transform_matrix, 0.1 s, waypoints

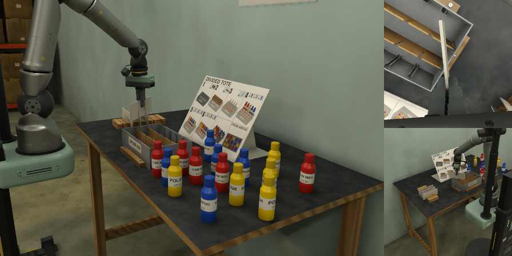R 438 24 175, 4 2 -100, -58 81 -1, 2. Base. Camera -96 -1261 482, 50 82 -28, 86 -52 1
matrix: -0.811 -0.584 0.037 0.438 -0.584 0.812 0.016 0.024 -0.039 -0.009 -0.999 0.175; gripper: 0.002
base: 0.000 0.000 0.000

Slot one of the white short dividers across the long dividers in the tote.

matrix: -0.922 -0.386 0.045 0.431 -0.385 0.923 0.013 -0.045 -0.047 -0.005 -0.999 0.182; gripper: 0.000
